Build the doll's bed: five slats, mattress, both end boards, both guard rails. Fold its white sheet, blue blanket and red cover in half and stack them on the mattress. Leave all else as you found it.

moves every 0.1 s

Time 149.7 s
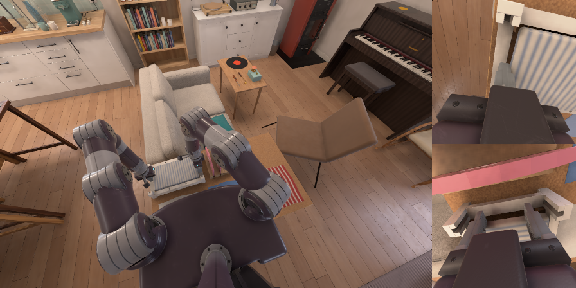C559 R469722345502600500530499405072e481598330 L399722322498600501595502530000e404595314

hold
R502497500500500502500 L500497498500500499500
R503494500500500503500 L499495497500500498500
R503491500 L499492498500500498500
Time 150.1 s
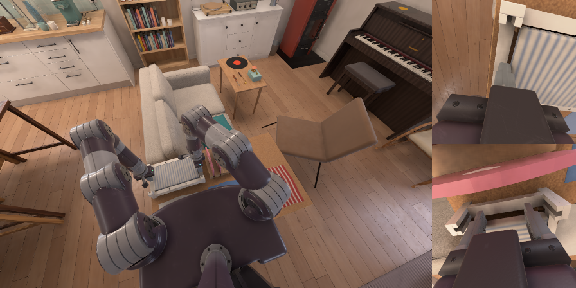C559 R470721345500600500530500405072e482597331 L398721322500600500595500530000e403594313

R502490500 L500490498
R501490499 L500489498
R501490499 L500489498
R501490500 L501490498499500500500
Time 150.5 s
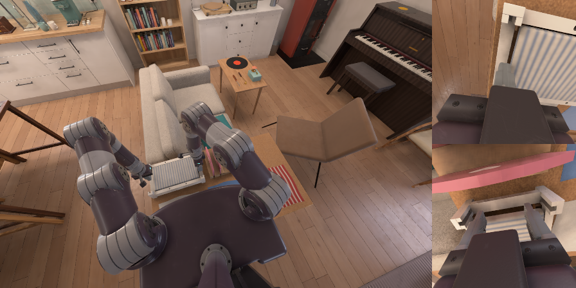C559 R470717345500600500530500405072e482593330 L397717322501600501595499530000e403590312

R501490500 L502490498
R501493499
L501497499
hold
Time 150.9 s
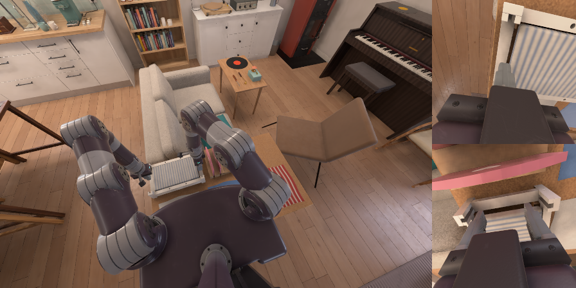C559 R470715345500600500530500405072e483590330 L398714322501600500595499530000e403588312

L501499499
hold
hold
R501491499500500500497 L501498499500500501510
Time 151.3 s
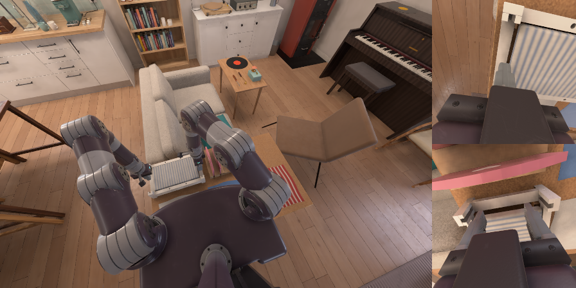C559 R470715345500600500530500405071e483590330 L398714322501600500595499530000e403588312

R501481499500500500491 L501496499500500501508
R500472499 L501494498
R501470498500500500496 L502492498500500500504
R501476498500497500500 L502492498
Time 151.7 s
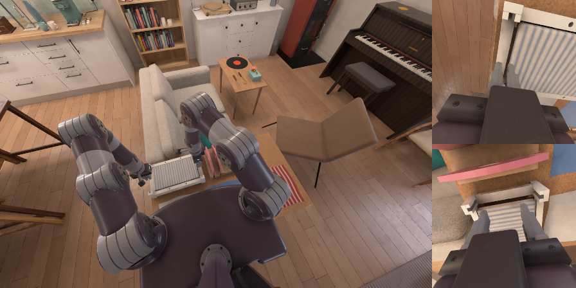C559 R470703345500600500531501405059e485581328 L398712321500600500595500530010e404586312

R501485498500493500500 L501492498500500500503
R501490499500489500500 L501492498
R501491498500485500496 L501492498500500500504
R502491497499483500500 L501492498
